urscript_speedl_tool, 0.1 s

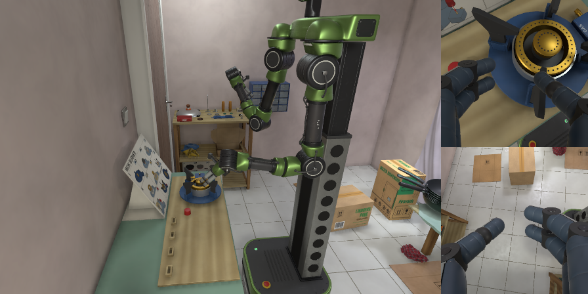R 198 402 1754, 64 75 19, 29 0 -96, 22, tips 0 -20 145, 12 19 146, -12 19 147. L -61 649 1075, -58 76 29, 50 5 86, 42, tips 0 30 146, 12 -29 147, -12 -29 147. Base. Camera 784, 0 40 91, 100 0 0

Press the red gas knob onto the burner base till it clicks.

speedl(in_tool([-0.003, -0.001, -0.002, 0.00, 0.00, 0.00]), a=5) # right
rq_move(210) # right
set_thumb([0.000, 0.000, 0.000]) # right
set_index([0.000, 0.000, 0.000]) # right
set_middle([0.000, 0.000, 0.000]) # right
speedl(in_tool([0.010, -0.205, 0.121, 0.15, -0.66, -0.43]), a=5) # left
rq_move(158) # left
set_thumb([0.000, 0.000, 0.000]) # left
set_index([0.000, 0.000, 0.000]) # left
set_middle([0.000, 0.000, 0.000]) # left
set_base([0.000, 0.000, 0.00])
